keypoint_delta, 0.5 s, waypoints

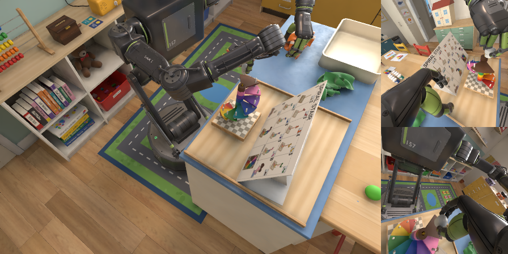R 169 642 676, 0 100 1, -16 -1 99, 24, tips 15 26 125, 24 65 126, 6 64 125, -10 42 56, -22 41 51. L 346 661 782, -33 94 -8, -22 0 98, 46, tips 15 -16 124, 24 -77 125, 7 -77 125, -10 -40 66, -21 -39 60. Base. Camera 1713, -5 84 54, 100 6 0

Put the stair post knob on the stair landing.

R490515463499499513498500482t501514496i498491497m500495498r500499501l500501500 L499500500500501505503501496t500500500r500500500l500501499 B500500500
